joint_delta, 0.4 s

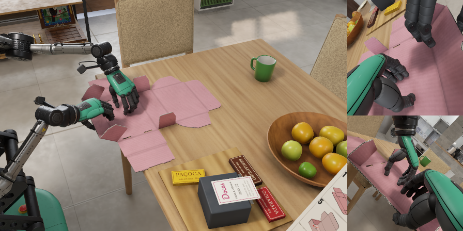R joints -3 18 -29 134 -6 -54 16, 434 -38 804, 38 15 -91, 84 34 41, 42, tips 16 13 125, 21 70 125, 4 71 125, -12 69 122, -28 71 109. L joints 52 28 -48 91 65 -68 -30, 531 29 772, 1 -1 -100, -34 94 -1, 38, tips 15 -22 124, 21 -74 125, 4 -75 125, -12 -76 122, -28 -78 109. Torso joints 199. Base. Camera 255 -929 1591, 35 67 -65, 90 -43 3

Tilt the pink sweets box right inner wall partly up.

R658449509442591304463458t501524495i500492498m500495499r500500500l500499500 L495500498496499503497503t500502500i500499500m500500500r500500500l500500500 B500500500
